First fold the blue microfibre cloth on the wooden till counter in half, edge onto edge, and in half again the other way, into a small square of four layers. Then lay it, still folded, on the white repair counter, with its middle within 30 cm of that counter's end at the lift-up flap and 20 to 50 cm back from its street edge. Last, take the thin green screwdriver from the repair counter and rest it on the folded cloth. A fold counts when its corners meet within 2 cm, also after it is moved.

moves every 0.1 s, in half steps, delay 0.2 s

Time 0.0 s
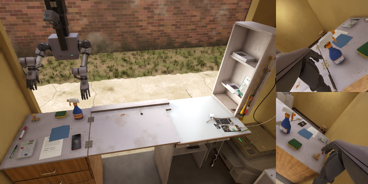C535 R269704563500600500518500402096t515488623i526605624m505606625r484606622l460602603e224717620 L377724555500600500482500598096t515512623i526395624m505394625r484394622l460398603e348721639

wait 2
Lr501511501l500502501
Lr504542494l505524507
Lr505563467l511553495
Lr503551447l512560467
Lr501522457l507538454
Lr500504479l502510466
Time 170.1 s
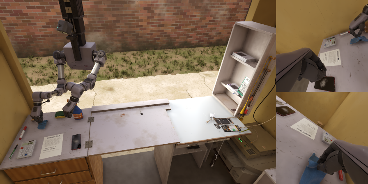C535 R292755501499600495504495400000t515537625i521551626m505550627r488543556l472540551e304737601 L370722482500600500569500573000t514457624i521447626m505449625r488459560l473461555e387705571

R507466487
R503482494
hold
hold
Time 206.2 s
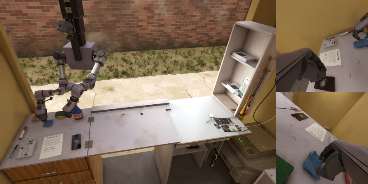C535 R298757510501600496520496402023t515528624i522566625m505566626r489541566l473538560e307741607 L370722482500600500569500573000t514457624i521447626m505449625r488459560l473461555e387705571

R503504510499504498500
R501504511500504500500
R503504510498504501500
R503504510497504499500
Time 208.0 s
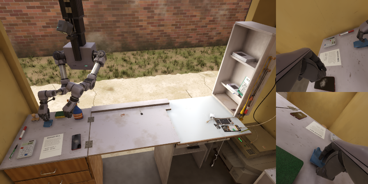C535 R299762515505600494513494401023t515528624i522566625m505566626r489541566l473538560e309744614 L370722482500600500569500573000t514457624i521447626m505449625r488459560l473461555e387705571

R500512500
R502510499
R500508500
hold
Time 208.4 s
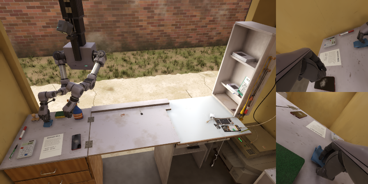C535 R299765514505600494513493401023t515528624i522566625m505566626r489541566l473538560e308745615 L370722482500600500569500573000t514457624i521447626m505449625r488459560l473461555e387705571

hold
Rt500501501
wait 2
R502504499t499502500i500499500m500498500
R503506496t499506500i500495500m500494500
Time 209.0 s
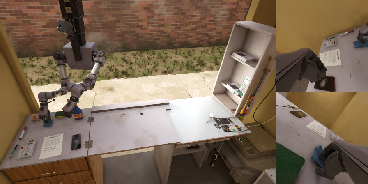C535 R299766514505600494513493401022t515528625i522566625m505565626r489541566l473538560e308745615 L370722482500600500569500573000t514457624i521447626m505449625r488459560l473461555e387705571

Rt500507499
R502506495t500508499i500495500m500494500
R502506495t500507499i500495500
R502504495t500504499i500499500m500498499
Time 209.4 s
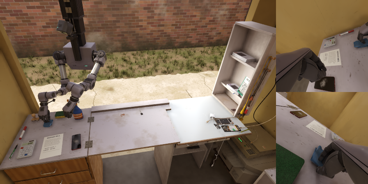C535 R299766514505600494513493401014t515531625i522561625m505560626r489541566l473538560e308745615 L370722482500600500569500573000t514457624i521447626m505449625r488459560l473461555e387705571

R501504497t501510497i500496499m500495498r500500498l500500498
R501504497t502516495i499493498m500493497r500500497
R502502495t502516494i499492497m500493497l500500497
R502502495t501512496r500500497
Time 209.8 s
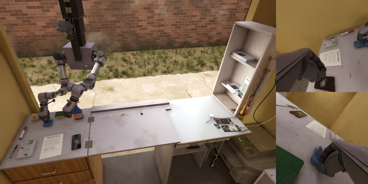C535 R299766513505600494513493401000t516541623i521556625m505555624r489541564l473538558e308744614 L370722482500600500569500573000t514457624i521447626m505449625r488459560l473461555e387705571

Rm500494498r500500497l500500498
Rl500500498
Ri499494498r500500497l500500498
Rt501512495i499493498m500494497l500500498
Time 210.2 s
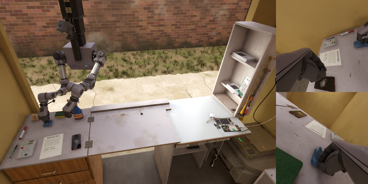C535 R299766512505600494513493401000t516542623i521556624m505554624r489541561l473538556e308744613 L370722482500600500569500573000t514457624i521447626m505449625r488459560l473461555e387705571

Rr500501497l500501498
Rl500501498
Rr500501498l500501498
Rr500501498l500501498
hold
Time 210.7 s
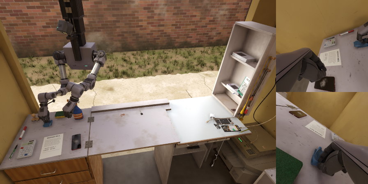C535 R299766512505600494513493401000t516541623i521556625m505553624r488542556l472539552e308744613 L370722482500600500569500573000t514457624i521447626m505449625r488459560l473461555e387705571

R500494500r500501499l500501499
R501486497
R502480495
R501478493
R501474490503500501500
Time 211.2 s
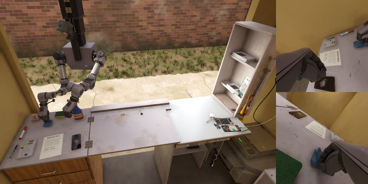C535 R300764511505600494513493401000t516542623i521556625m505553624r488543556l472540551e308743612 L370722482500600500569500573000t514457624i521447626m505449625r488459560l473461555e387705571

R504472486505500504500
R505470484506500506500 Li500504499
R504470482506500506500
R502470483505500504500
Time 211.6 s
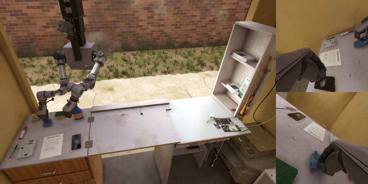C535 R300758509503600496513496401000t516542623i521556625m505553624r488543556l472540551e310740607 L370722482500600500569500573000t514457624i521447626m505449625r488459560l473461555e387705571

R503470485505500504500 Li500503499
R505468484504500503500
R504466482
R504462482501500502500
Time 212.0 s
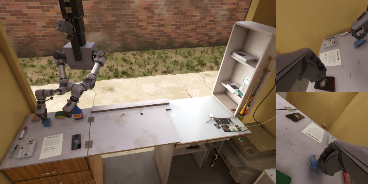C535 R301753506500600499513499401000t516542623i521556625m505553624r488543556l472540551e311737603 L370722482500600500569500573000t514457624i521448626m505449625r488459560l473461555e387705571

R504460482
R504462482
R503466485
R501478490
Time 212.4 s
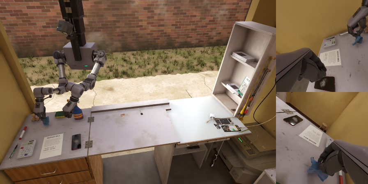C535 R301745502500600500513500401000t516542623i521556625m505553624r488543556l472540551e311733597 L370722482500600500569500573000t514457624i521448626m505449625r488459560l473461555e387705571

hold
hold
hold
hold
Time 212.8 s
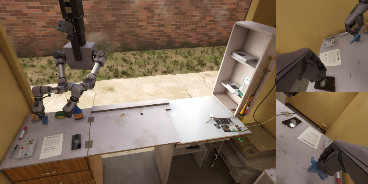C535 R302741501500600500513500401000t516542623i521556625m505553624r488543556l472540551e311730594 L370722482500600500569500573000t514457624i521448626m505449625r488459560l473461555e387705571

hold
R500494496500492500500
R500486491500484500500
R498476485500476500500
R501470481500470500500
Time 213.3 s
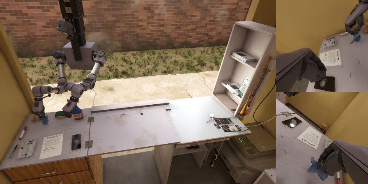C535 R302741500500600500516500401000t516542623i521556625m505553624r488543556l472540551e310729592 L370722482500600500569500573000t514457624i521448626m505449625r488459560l473461555e387705571

R502466478500466500500
R501464477499464498500
R501464477499464498500
R501466477500464500500
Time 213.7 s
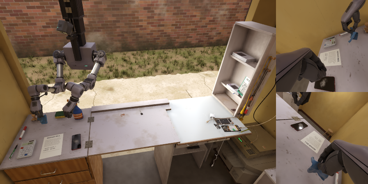C535 R302735496499600500537500407000t516542623i521556625m505553624r488543556l472540551e304724586 L370722482500600500569500573000t514457624i521448626m505449625r488459560l473461555e387705571

R501466477500464500500 Li500502499
R501464477499464498500
R500466479499466498500
R501470481500468500500
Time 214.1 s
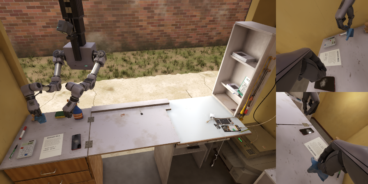C535 R302727491500600500560500420000t516542623i521556625m505553624r488543556l472540551e298714578 L370722482500600500569500573000t514457624i521447626m505449625r488459560l473461555e387705571

R500476484500476500500
R500482488500482500500
hold
hold
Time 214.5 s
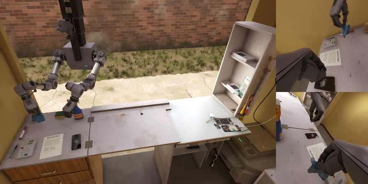C535 R302722488500600500575500434000t516542623i521556625m505553624r488543556l472540551e295705573 L370722482500600500569500573000t514457624i521447626m505449625r488459560l473461555e387705571

R500500500
hold
hold
Li500503499
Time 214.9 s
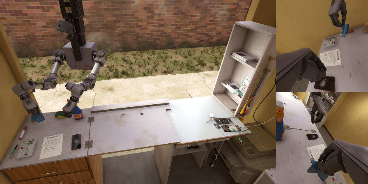C535 R302721487500600500577500436000t516542623i521556625m505553624r488543556l472540551e295705572 L370722482500600500569500573000t514457624i521447626m505449625r488459560l473461555e387705571

hold
B499505501
B498513503
B496523506
B494532509
B492541511
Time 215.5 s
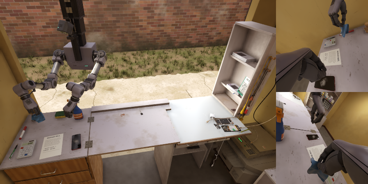C535 R304721487500600500577500436000t516542623i521556625m505553624r488543556l472540551e298705573 L372722482500600500568500573000t514457624i521447626m505449625r488459560l473461555e389705571

B491548513
B489555514
B488561516
B487566517
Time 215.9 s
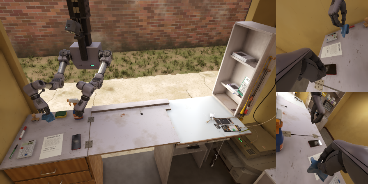C535 R326721488500600500579500439000t516542623i521556625m505553624r488543556l472540551e316705573 L393722485500600500566500575000t514457624i521447626m505449625r488459560l473461555e408705575

B487569519
B486572519
B486572519
B486571519
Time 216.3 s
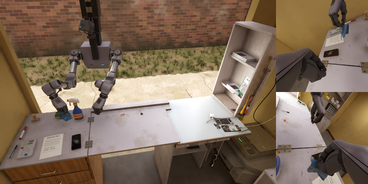C535 R361721492500600500582500442000t516542623i521556625m505553624r488543556l472540551e347705576 L428722492500600500563500578000t514457624i521447626m505449625r488459560l473461555e439705582

B486570519
B487565517
B488561516
B489555515
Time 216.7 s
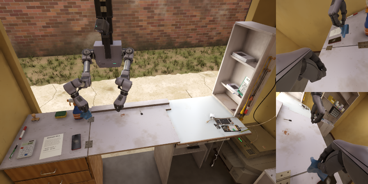C535 R400721497500600500585500447000t516542623i521556625m505553624r488543556l472540551e381705581 L468722501500600500558500581000t514457624i521447626m505449625r488459560l473461555e472705592

B491549513
B492541511
B494532509
B496523506
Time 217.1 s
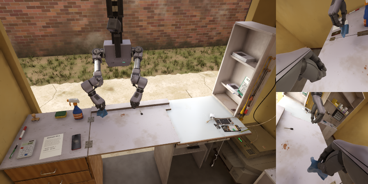C535 R430721503500600500587500451000t516542623i521556625m505553624r488543556l472540551e408705586 L498722510500600500555500584000t514457624i521447626m505449625r488459560l473461555e499705601

B498513503
B499506501
B500506501
B501512501
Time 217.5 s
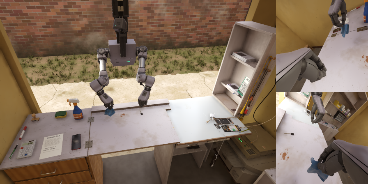C535 R444721506500600500588500452000t516542623i521556625m505553624r488543556l472540551e420705589 L511722515500600500553500585000t514457624i521447626m505449625r488459560l473461555e510705605

B502521502
B503530504
B503538505
B504545505
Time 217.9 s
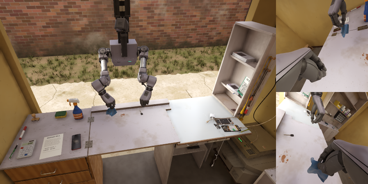C535 R450721507500600500588500453000t516542623i521556625m505553624r488543556l472540551e428705589 L517722515500600500553500585000t514457624i521447626m505449625r488459560l473461555e519705606

B504551505
B505556506
B505561507
B506565507
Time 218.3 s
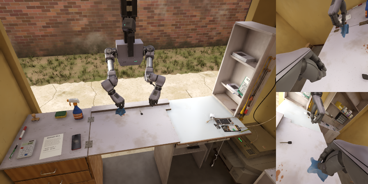C535 R472721508500600500589500454000t516542623i521556625m505553624r488543556l472540551e450705590 L539722518500600500551500586000t514457624i521447626m505449625r488459560l473461555e540705609

B506570507
B506572507
B506573508
B506575508
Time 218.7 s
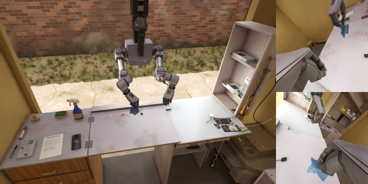C535 R499721510500600500590500456000t516542623i521556625m505553624r488543556l472540551e473705592 L566722521500600500550500587000t514457624i521447626m505449625r488459560l473461555e562705612

B506575508
B506574508
B506573508
B506570508
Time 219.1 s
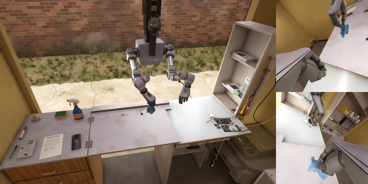C535 R538721514500600500591500458000t516542623i521556625m505553624r488543556l472540551e513705595 L605722527500600500547500588000t514457624i521447626m505449625r488459560l473461555e602705618

B505566507
B504561507
B504558506
B504550506
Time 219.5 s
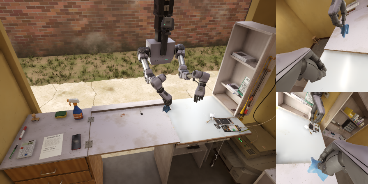C535 R567721518500600500592500460000t516542623i521556625m505553624r488543556l472540551e536705598 L633722532500600500546500589000t514457624i521447626m505449625r488459560l473461555e625705622

B504544505
B503538504
B502531503
B502523502
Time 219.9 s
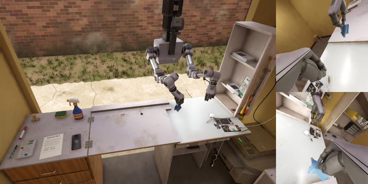C535 R594721522500600500592500462000t516542623i521556625m505553624r488543556l472540551e564705602 L660722537500600500544500590000t514457624i521447626m505449625r488459560l473461555e652705628

B501513502
hold
hold
hold
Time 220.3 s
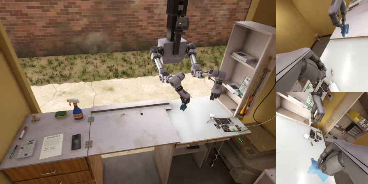C535 R604721524500600500593500462000t516542623i521556625m505553624r488543556l472540551e571705603 L670722539500600500544500590000t514457624i521447626m505449625r488459560l473461555e659705629

hold
hold
hold
hold
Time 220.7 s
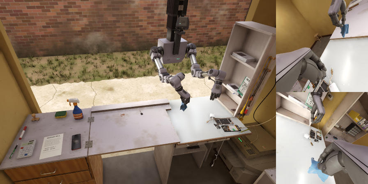C535 R603721524500600500593500462000t516542623i521556625m505553624r488543556l472540551e570705603 L669722539500600500544500590000t514457624i521447626m505449625r488459560l473461555e658705629

hold
hold
R502502500500500498500
R511512502496500493500
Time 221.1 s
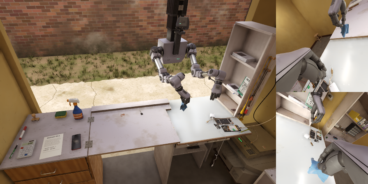C535 R603721524500600500593500462000t516542623i521556625m505553624r488543556l472540551e571705603 L669722539500600500543500590000t514457624i521447626m505449625r488459560l473461555e658705629

R519526502493500487500
R532542506491502477500
R538552506488502472500
R542558507487502468500
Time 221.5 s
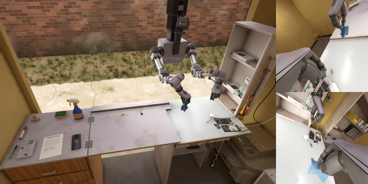C535 R606724524506600497592493462000t516542623i521556625m505553624r488543556l472540551e570710606 L669722539500600500544500590000t514457624i521447626m505449625r488459560l473461555e658705629

R544558505487502468500
R544556505487502468500
R544556505487502468500
R542558506485502468500
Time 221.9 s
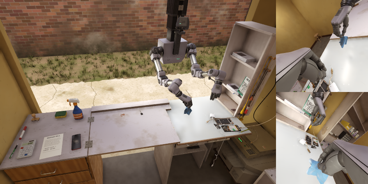C535 R615736525528595488588470462000t516542623i521556625m505553624r488543556l472540551e568722614 L669722539500600500544500590000t514457624i521447626m505449625r488459560l473461555e659705629

R540556506485502468500
R536548505488502474500
R525534503492502481500
R514516499496500489500
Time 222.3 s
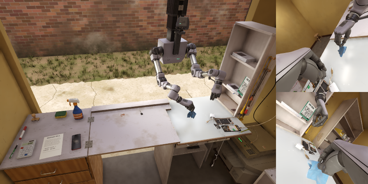C535 R624746525545587480579450465000t517542623i521556625m505553624r488543556l472540551e567728619 L669722539500600500543500590000t514457624i521447626m505449625r488459560l473461555e658705629

hold
R500500500
hold
hold
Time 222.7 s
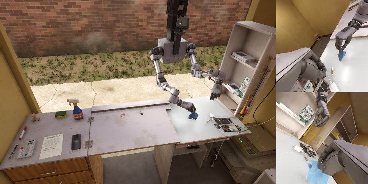C535 R628750525553581476574442467000t517542623i521556625m505553624r488543556l472540551e567730621 L669722539500600500543500590000t514457624i521447626m505449625r488459560l473461555e658705629

Li500504499
R500502500
R496512503
R493524504 Li500503499
R487530507
R483524508
